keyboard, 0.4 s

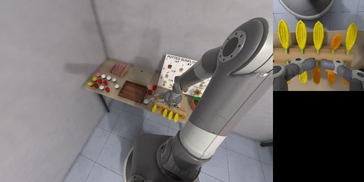R 249 732 392, -3 100 2, -90 -4 44, 8, tips 0 -17 158, 30 124 157, 0 14 160, -30 125 157. Base. Camera 812, 0 81 59, 100 0 0

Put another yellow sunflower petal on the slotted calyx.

> a1 f3
